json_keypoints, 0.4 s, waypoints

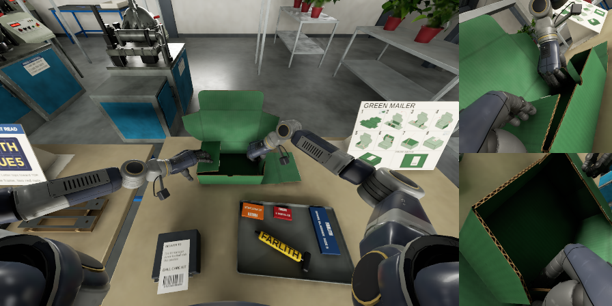R 545 -125 798, 21 -14 -97, 0 99 -15, 0, tips 15 36 125, 20 48 125, 4 48 123, -12 50 120, -27 48 108. L 454 119 861, 27 -36 -89, -55 70 -45, 95, tips 15 9 124, 21 -101 125, 4 -101 125, -13 -98 122, -28 -100 105. Base. Head 0 50. Camera 106 2 1377, 64 0 -77, 0 -100 0
{"right": {"points": [520.1, -107.7, 914.4, 545.4, -134.7, 799.8, 545.4, -114.9, 796.9], "thumb": [15.3, 36.2, 124.7], "index": [20.4, 48.1, 124.9], "middle": [4.1, 48.1, 122.7], "ring": [-11.7, 49.6, 119.7], "little": [-26.7, 47.7, 108.5]}, "left": {"points": [421.4, 161.8, 968.4, 422.8, 159.1, 835.4, 485.7, 78.5, 887.1], "thumb": [15.3, 8.7, 124.0], "index": [20.8, -101.0, 125.4], "middle": [4.0, -100.7, 125.2], "ring": [-12.5, -98.1, 121.7], "little": [-27.8, -100.0, 104.7]}, "base": [0.0, 0.0, 0.000], "head": [0.001, 0.872]}

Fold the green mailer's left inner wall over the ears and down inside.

{"right": {"points": [520.9, -110.1, 900.0, 545.0, -139.0, 785.6, 544.9, -118.9, 782.3], "thumb": [19.1, 70.6, 108.7], "index": [18.9, 30.2, 116.6], "middle": [4.4, 44.6, 121.0], "ring": [-12.0, 50.2, 120.0], "little": [-26.0, 47.6, 108.6]}, "left": {"points": [460.5, 178.1, 963.4, 467.2, 154.0, 839.6, 487.8, 88.8, 878.4], "thumb": [15.3, -20.6, 126.3], "index": [20.9, -85.8, 127.2], "middle": [4.1, -91.8, 125.0], "ring": [-12.5, -94.3, 121.7], "little": [-28.2, -94.7, 107.1]}, "base": [-0.1, 0.2, 0.000]}
